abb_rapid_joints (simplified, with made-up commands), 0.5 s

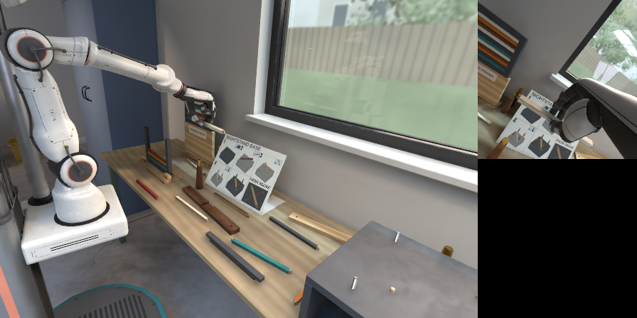R joints -15 -15 123 -24 21 18, 602 142 1147, 31 6 -95, 94 12 31, 8, tips 21 53 176, 34 81 177, 8 82 177, -15 61 79, -31 59 72. Torso joints 499. Base. Camera 71 -948 1461, 52 77 -38, 84 -54 5
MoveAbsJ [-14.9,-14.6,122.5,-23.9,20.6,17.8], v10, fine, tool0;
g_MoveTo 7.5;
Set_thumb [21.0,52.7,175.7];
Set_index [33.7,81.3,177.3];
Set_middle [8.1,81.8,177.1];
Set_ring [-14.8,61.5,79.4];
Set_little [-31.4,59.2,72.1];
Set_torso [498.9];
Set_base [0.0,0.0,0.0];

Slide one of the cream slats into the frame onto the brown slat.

MoveAbsJ [-31.7,-12.9,121.6,-49.5,26.5,52.9], v300, fine, tool0;
g_MoveTo 0.0;
Set_thumb [23.1,76.9,166.6];
Set_index [30.8,67.7,172.5];
Set_middle [7.5,69.8,171.1];
Set_ring [-15.1,61.9,79.0];
Set_little [-30.3,59.1,72.8];
Set_base [0.1,0.1,0.0];
